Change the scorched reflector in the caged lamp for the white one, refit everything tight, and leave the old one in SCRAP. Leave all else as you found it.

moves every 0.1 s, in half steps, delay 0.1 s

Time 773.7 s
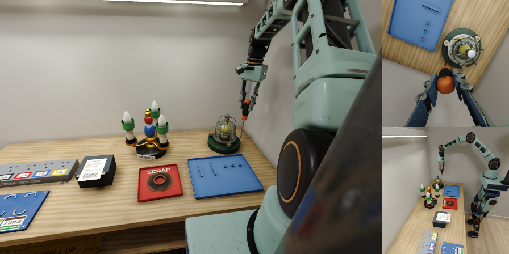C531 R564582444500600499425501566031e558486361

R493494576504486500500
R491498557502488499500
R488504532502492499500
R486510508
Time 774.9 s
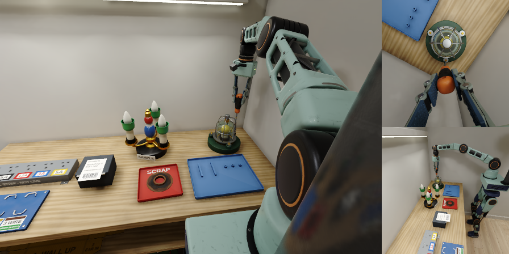C531 R560583461500600501417500556031e554509373

R497518503
R498514501
R500512500
R500516500500508500500
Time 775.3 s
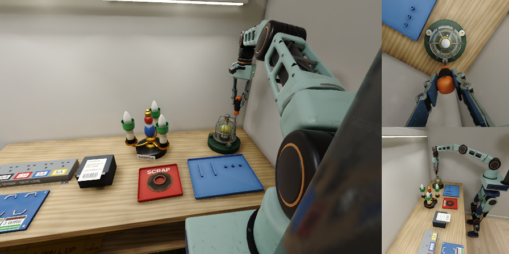C531 R559586462500600501417500556031e554511373

R501516502501548502500
R502516504501592502500
R500514504499614503500
R500514504499620503500
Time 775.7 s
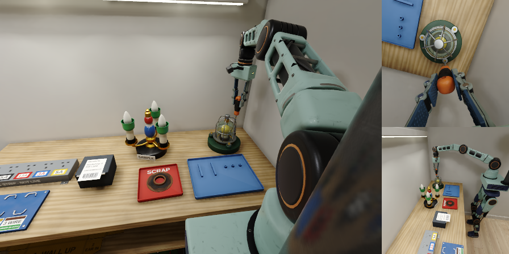C531 R560586462500600502451499587031e553512374

R501514502501620502500
R501514502501620502500
R502514504501620502500
R502514504499618503500
